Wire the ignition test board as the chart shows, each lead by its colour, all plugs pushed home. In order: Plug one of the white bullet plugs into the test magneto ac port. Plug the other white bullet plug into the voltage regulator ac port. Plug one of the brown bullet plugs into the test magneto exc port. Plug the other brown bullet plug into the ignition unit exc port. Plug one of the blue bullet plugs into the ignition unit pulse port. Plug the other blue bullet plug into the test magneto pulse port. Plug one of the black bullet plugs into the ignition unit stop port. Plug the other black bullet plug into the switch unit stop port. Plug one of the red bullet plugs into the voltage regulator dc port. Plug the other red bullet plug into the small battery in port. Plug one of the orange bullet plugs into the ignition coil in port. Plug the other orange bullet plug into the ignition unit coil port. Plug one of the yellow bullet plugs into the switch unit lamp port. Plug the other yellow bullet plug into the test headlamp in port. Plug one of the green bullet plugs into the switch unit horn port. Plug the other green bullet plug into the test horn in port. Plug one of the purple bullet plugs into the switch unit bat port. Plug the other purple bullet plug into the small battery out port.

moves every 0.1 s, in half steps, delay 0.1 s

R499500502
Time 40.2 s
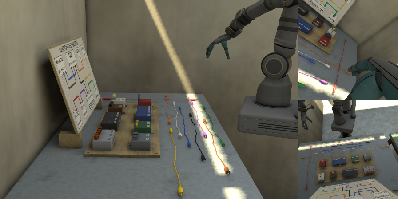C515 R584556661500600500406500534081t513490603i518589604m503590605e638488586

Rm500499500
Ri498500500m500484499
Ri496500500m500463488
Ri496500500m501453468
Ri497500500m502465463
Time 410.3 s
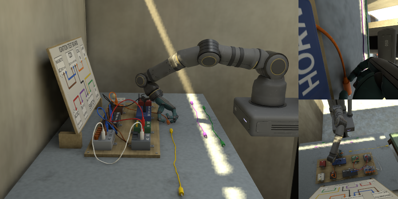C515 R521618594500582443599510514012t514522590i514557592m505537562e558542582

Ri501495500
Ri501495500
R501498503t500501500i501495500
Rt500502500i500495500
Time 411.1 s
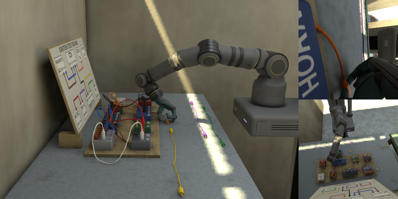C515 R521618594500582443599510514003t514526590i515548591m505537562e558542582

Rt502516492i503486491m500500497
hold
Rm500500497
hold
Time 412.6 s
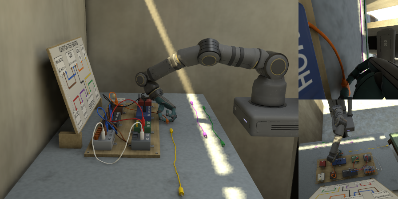C515 R521617594500582443599510514003t515527590i516548592m506537553e559541582

R499474502
hold
hold
hold
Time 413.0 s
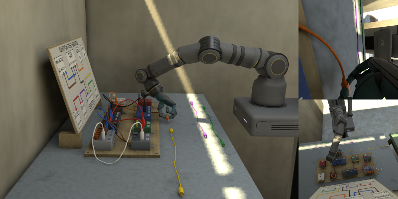C515 R521613594500582443599510514003t515527590i516548592m506537553e559538582

R500498500
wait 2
R496470500502496504500
R492442502506492509500
R487422501512484519500
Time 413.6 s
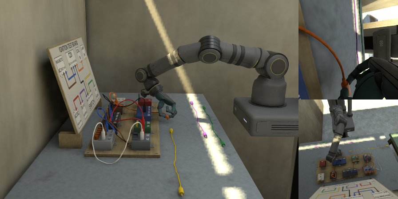C515 R521612594500582443599510514003t515527590i516548592m506537553e559538582

R489418502517478525500
R488424500520472532500
R488428500524468534500
R487430499525466535500
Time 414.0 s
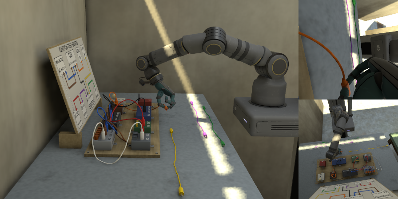C515 R519602594496585448596518522003t515527590i516548592m506537553e563528577

R486430500525466535500
R483432501524468537500e554442452
R480434502524468537500
R476436501524468537500
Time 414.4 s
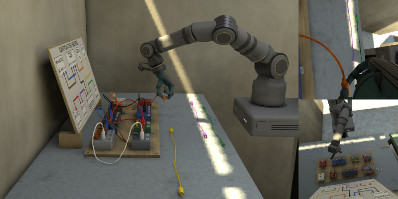C515 R516591594487590459584532544003t515527590i516548592m506537553e571518569

R470438502527468536500
R466442502527468536500
R460448503527466536500
R455454504525466535500
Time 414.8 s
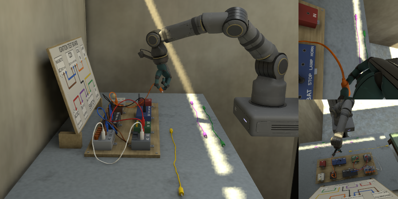C515 R513582595477591466571539559003t515527590i516548592m506537553e579511564

R449460506524466537500
R444470507524468537500
R441478507524468537500
R438488508524468537500
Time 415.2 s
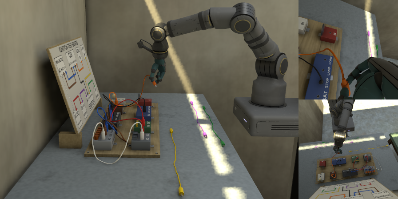C515 R504575595464589474548542577003t515527590i516548592m506537553e584508561

R436496507524468537500
R435502509526468538500
R435508509526468538500
R438514508526468538500
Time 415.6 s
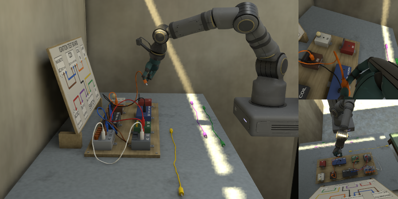C515 R495573597451584478526539588003t515527590i516548592m506537553e586508559

R440520509524468537500
R444530507524468537500
R448538507524468537500
R455548507526468538500
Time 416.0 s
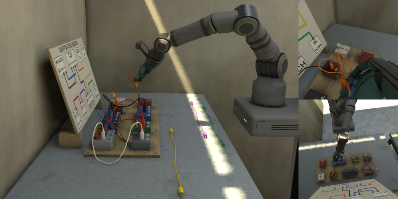C515 R485576598440577479504529596003t515527590i516548592m506537553e585510557

R462554507526468538500
R470560507526466538500
R475564506525468535500
R476572504522470533500
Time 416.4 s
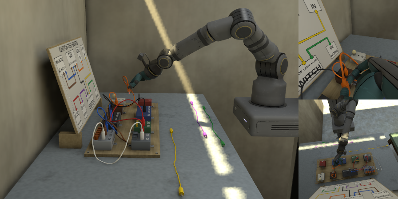C515 R478583598429567477483515597003t515527590i516548592m506537553e581513557

R474574500520474529500
R475566498513482520500
R481552497
R487532499
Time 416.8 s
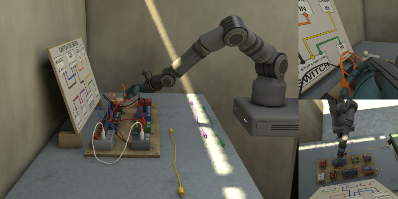C515 R474594598423558474468501595003t515527590i516548592m506537553e574520558

hold
hold
hold
hold
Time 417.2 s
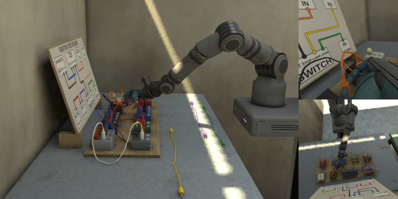C515 R472598598422557473466499594003t515527590i516548592m506537553e572524558

hold
hold
R501496503
hold
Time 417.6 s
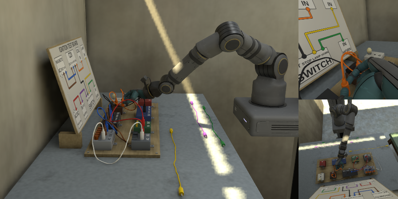C515 R472598598422557473466499594003t515527590i516548592m506537553e572524558

hold
hold
hold
R479502492500504500500
R462504481500510500500
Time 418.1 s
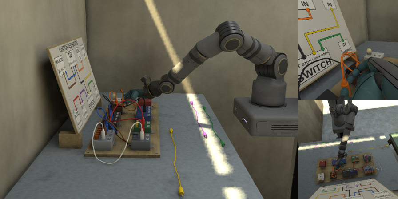C515 R472598598422557473466499594003t515527590i516548592m506537553e572524558

R447510471500514500500
R445512467501516498500
R458516473
R474518481
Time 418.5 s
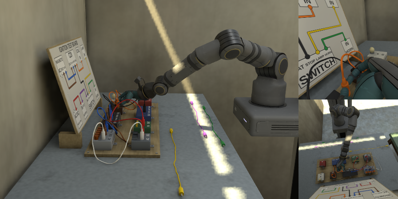C515 R466599595421557478472499596003t515527590i516548592m506537553e571532553

R488518490
R495514497
R497510501t501515491i503485491m500501499
R501508503
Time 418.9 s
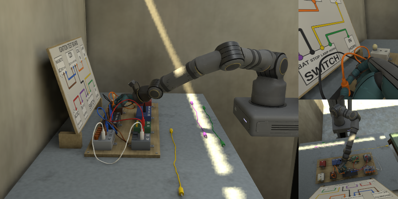C515 R463601593421558480475499597003t515527590i516548592m506537553e571540549

R501506503
hold
hold
hold
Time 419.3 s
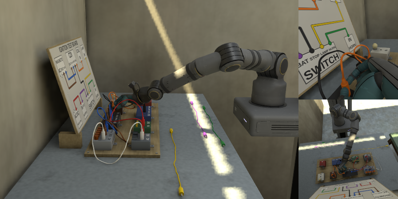C515 R463602593421558480475498597003t515527590i515548592m506538552e571541549

Rt501520488i504482487
Rt501521487i504481486
R500504500
R499506502t501521486i504481486
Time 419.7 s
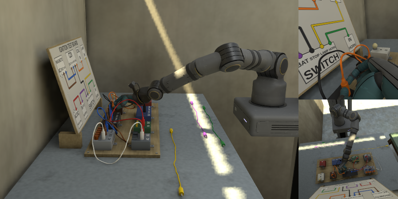C515 R463602593421558480475498597003t515527591i516548592m506538552e571541549

hold
R499508502
R499510502
hold
